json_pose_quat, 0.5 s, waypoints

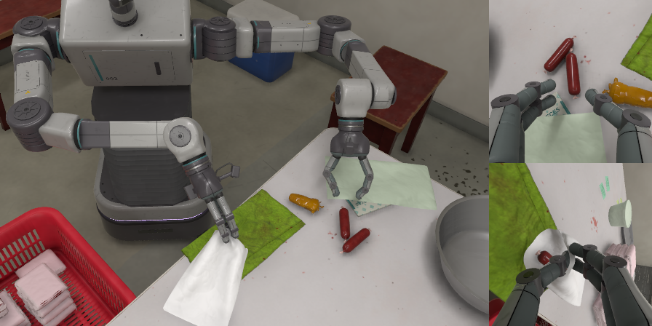R 775 254 93, 65 39 -66, 66 15 74, 0, tips 0 -3 146, 12 6 148, -12 6 147. L 652 555 73, 60 -2 -80, -29 -94 -20, 38, tips 0 28 146, 12 -27 147, -12 -27 147. Camera 1363 205 948, -68 9 -73, 8 100 4
{"right": {"position": [0.775, 0.254, 0.093], "rotation": [0.164, 0.529, 0.740, 0.381], "gripper": 0.000, "thumb": [0.000, -0.003, 0.146], "index": [0.012, 0.006, 0.148], "middle": [-0.012, 0.006, 0.147]}, "left": {"position": [0.652, 0.555, 0.073], "rotation": [0.049, -0.933, 0.172, -0.313], "gripper": 0.038, "thumb": [0.000, 0.028, 0.146], "index": [0.012, -0.027, 0.147], "middle": [-0.012, -0.027, 0.147]}}

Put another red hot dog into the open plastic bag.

{"right": {"thumb": [0.000, 0.011, 0.139], "index": [0.012, -0.006, 0.142], "middle": [-0.012, -0.006, 0.142]}, "left": {"position": [0.679, 0.552, 0.023], "rotation": [0.047, -0.935, 0.171, -0.308], "gripper": 0.035, "thumb": [0.000, 0.026, 0.146], "index": [0.012, -0.026, 0.147], "middle": [-0.012, -0.026, 0.147]}}
